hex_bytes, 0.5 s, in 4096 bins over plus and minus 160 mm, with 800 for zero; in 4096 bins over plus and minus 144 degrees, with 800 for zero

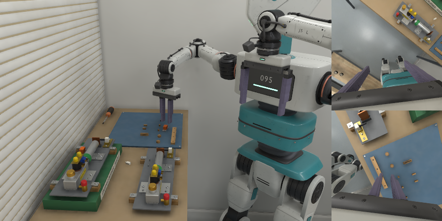R 1 578 1328, 0 100 -1, -82 0 58, 29. L 303 339 891, 0 100 0, -65 0 76, 128. Base. Camera 664, 0 37 93, 100 0 0

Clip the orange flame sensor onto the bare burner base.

59F9C89738007FD71BC68800800800800800800000800800800
